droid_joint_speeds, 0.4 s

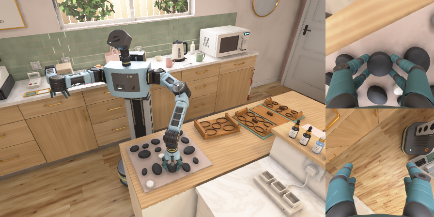R joints 98 27 84 116 82 89 -52, 79 -591 181, 0 0 -100, 0 100 0, 112, tips 19 -66 131, 19 66 131, -19 66 131, -19 -66 131. L joints 95 44 -124 60 -70 66 -71, 570 379 37, 0 0 -100, 14 -99 0, 42, tips 19 29 130, 19 -29 131, -19 -28 130, -19 28 131. Torso joints 681. Base. Camera 1317 476 916, -83 -15 -54, -15 99 -4

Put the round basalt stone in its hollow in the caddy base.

[0.00, 0.00, 0.00, 0.01, 0.00, 0.00, 0.00, 0.00, 0.000, 0.000, 0.000, 0.000, 0.000, 0.000, 0.000, 0.000, 0.000, 0.000, 0.000, 0.000, 0.40, 0.57, -0.09, 0.67, -0.23, 0.14, 0.11, 0.76, 0.000, 0.000, 0.000, 0.000, 0.000, 0.000, 0.000, 0.000, 0.000, 0.000, 0.000, 0.000, 0.000, 0.000, 0.000, 0.000]
